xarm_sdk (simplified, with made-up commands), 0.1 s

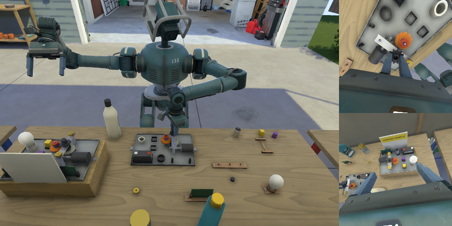R 426 -467 408, 72 7 -69, 10 -100 0, 110. L 438 58 109, 0 0 -100, -89 -45 0, 20. Base. Camera 1108 22 743, -79 1 -61, 0 100 2
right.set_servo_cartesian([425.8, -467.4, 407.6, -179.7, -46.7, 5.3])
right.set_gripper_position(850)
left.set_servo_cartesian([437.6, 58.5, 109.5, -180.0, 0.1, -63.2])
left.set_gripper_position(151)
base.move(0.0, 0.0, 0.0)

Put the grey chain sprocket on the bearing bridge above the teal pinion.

left.set_servo_cartesian([438.0, 58.8, 105.5, -180.0, 0.1, -63.2])
left.set_gripper_position(114)
base.move(0.1, 0.1, 0.0)
